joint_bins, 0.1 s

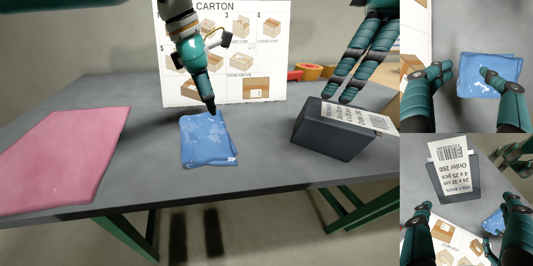R joints 79 83 -70 113 96 -80 -83, 417 -300 142, -1 4 -100, -67 74 4, 126, tips 0 -75 146, 12 74 147, -12 74 147. L joints 78 21 -58 72 76 -77 61, 509 -75 64, 1 -34 -94, -100 0 0, 49, tips 0 34 146, 12 -33 147, -12 -33 147. Torso joints 474. Base. Head -7 40. Camera 192 -10 235, 76 -9 -65, -12 -99 0

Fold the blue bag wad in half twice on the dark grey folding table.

126 129 127 128 126 129 123 255 128 128 128 128 128 128 128 128 128 128 128 128 128 128 128 128 101 128 128 128 128 128 128 128 128 128 128 128 128 128 128 128
